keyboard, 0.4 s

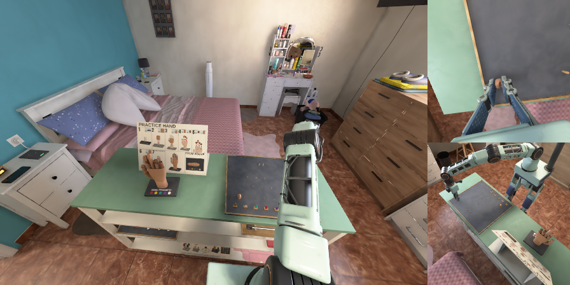R 478 694 605, 0 100 0, -100 0 -2, 17. Base. Camera 1544, 0 65 76, 100 0 0

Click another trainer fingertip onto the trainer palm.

> a3 r39 s1 x17
